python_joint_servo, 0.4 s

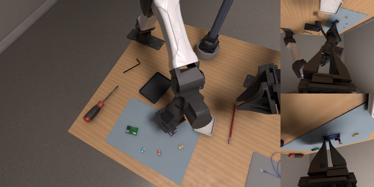R joints 49 36 83 44 124 61, 413 15 19, 58 -18 -80, 30 95 0, 11. L joints 8 -31 124 50 45 -57, 291 174 185, 32 -76 -57, 95 26 19, 26. Camera 569 61 625, -33 -30 -89, -54 84 -9
right.servo_j([0.861, 0.633, 1.444, 0.767, 2.158, 1.073])
right.gripper.move(0.011)
left.servo_j([0.133, -0.533, 2.169, 0.869, 0.785, -0.997])
left.gripper.move(0.026)

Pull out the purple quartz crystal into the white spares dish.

right.servo_j([0.839, 0.491, 1.585, 0.630, 2.078, 0.955])
right.gripper.move(0.001)
left.servo_j([0.274, -0.488, 2.164, 0.729, 0.868, -0.852])
